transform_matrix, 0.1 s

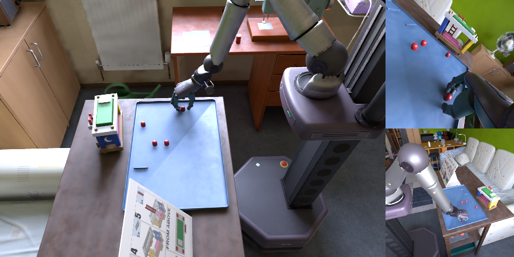R 504 -132 20, 4 1 -100, 99 10 4, 25, tips 15 26 125, 24 65 126, 6 66 125, -10 40 66, -21 39 60. Base. Camera 478 681 872, -1 -63 -77, -100 2 -1
matrix: -0.102 0.994 0.038 0.504 0.995 0.102 0.009 -0.132 0.005 0.039 -0.999 0.020; gripper: 0.025; thumb: 0.015 0.026 0.125; index: 0.024 0.065 0.126; middle: 0.006 0.066 0.125; ring: -0.010 0.040 0.066; little: -0.021 0.039 0.060
base: 0.000 0.000 0.000

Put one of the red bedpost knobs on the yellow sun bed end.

matrix: -0.102 0.994 0.038 0.504 0.995 0.102 0.008 -0.132 0.004 0.039 -0.999 0.018; gripper: 0.017; thumb: 0.015 0.030 0.125; index: 0.024 0.061 0.125; middle: 0.006 0.062 0.125; ring: -0.010 0.040 0.067
